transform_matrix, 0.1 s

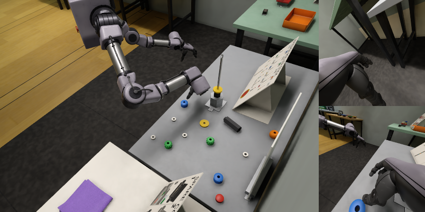R 376 -393 773, -28 32 -91, 81 58 -5, 35, tips 15 12 124, 24 80 125, 5 44 75, -11 40 66, -27 38 59. L 612 111 610, 0 0 -100, -100 0 0, 96, tips 15 12 123, 26 -105 124, 5 -106 125, -16 -106 122, -40 -102 103. Base. Camera -69 -1239 1705, 19 66 -73, 93 -37 -8
right matrix: -0.512 0.811 -0.284 0.376 0.748 0.584 0.316 -0.393 0.422 -0.050 -0.905 0.773; gripper: 0.035; thumb: 0.015 0.012 0.124; index: 0.024 0.080 0.125; middle: 0.005 0.044 0.075; ring: -0.011 0.040 0.066; little: -0.027 0.038 0.059
left matrix: 0.000 -1.000 0.000 0.612 -1.000 0.000 0.000 0.111 0.000 0.000 -1.000 0.610; gripper: 0.096; thumb: 0.015 0.012 0.123; index: 0.026 -0.105 0.124; middle: 0.005 -0.106 0.125; ring: -0.016 -0.106 0.122; little: -0.040 -0.102 0.103
base: 0.000 0.000 0.000

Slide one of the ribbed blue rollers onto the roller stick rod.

right matrix: -0.513 0.810 -0.283 0.376 0.748 0.584 0.316 -0.392 0.421 -0.049 -0.906 0.773; index: 0.023 0.081 0.125; middle: 0.005 0.043 0.075; ring: -0.011 0.040 0.067; little: -0.027 0.038 0.060
